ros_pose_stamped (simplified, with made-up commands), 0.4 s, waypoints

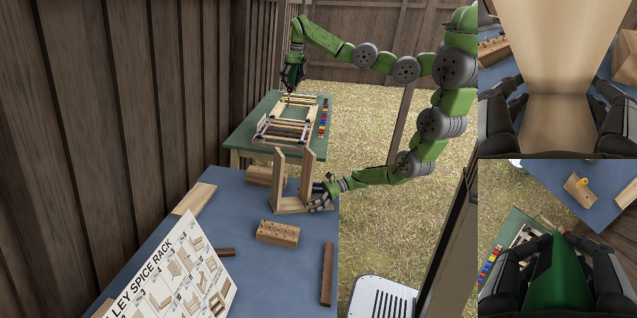R 703 -155 458, 6 2 -100, 61 79 5, 18, tips 20 -16 145, 18 18 145, -18 18 145, -18 -18 145. L 488 120 31, 75 55 -37, 60 -80 0, 99, tips 18 59 146, 18 -57 146, -18 -57 146, -18 58 146. Base. Camera 199 1313 790, 42 -80 -43, -88 -48 3
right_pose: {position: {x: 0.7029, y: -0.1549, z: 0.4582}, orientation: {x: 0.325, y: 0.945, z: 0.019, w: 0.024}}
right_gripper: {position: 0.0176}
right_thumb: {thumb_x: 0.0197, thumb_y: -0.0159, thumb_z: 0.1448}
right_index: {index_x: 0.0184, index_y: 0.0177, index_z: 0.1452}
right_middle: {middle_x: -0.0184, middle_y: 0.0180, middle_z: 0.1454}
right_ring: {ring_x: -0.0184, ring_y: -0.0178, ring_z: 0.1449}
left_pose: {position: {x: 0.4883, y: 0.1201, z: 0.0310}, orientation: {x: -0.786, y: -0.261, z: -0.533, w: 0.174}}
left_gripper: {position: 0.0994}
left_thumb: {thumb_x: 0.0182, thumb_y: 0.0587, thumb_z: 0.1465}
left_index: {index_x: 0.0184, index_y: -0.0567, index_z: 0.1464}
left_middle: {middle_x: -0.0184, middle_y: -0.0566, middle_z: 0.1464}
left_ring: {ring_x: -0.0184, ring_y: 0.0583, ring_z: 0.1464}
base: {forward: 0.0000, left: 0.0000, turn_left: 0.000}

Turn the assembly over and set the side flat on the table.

right_pose: {position: {x: 0.7028, y: -0.1549, z: 0.4594}, orientation: {x: 0.325, y: 0.945, z: 0.018, w: 0.024}}
right_gripper: {position: 0.0029}
right_thumb: {thumb_x: 0.0184, thumb_y: 0.0128, thumb_z: 0.1288}
right_index: {index_x: 0.0189, index_y: -0.0243, index_z: 0.1187}
right_middle: {middle_x: -0.0174, middle_y: -0.0240, middle_z: 0.1194}
right_ring: {ring_x: -0.0174, ring_y: 0.0232, ring_z: 0.1199}
left_pose: {position: {x: 0.4878, y: 0.1205, z: 0.0309}, orientation: {x: -0.786, y: -0.260, z: -0.533, w: 0.175}}
left_gripper: {position: 0.1168}
left_thumb: {thumb_x: 0.0182, thumb_y: 0.0665, thumb_z: 0.1468}
left_index: {index_x: 0.0184, index_y: -0.0657, index_z: 0.1466}
left_middle: {middle_x: -0.0184, middle_y: -0.0666, middle_z: 0.1465}
left_ring: {ring_x: -0.0184, ring_y: 0.0674, ring_z: 0.1465}
base: {forward: -0.0001, left: 0.0001, turn_left: 0.000}
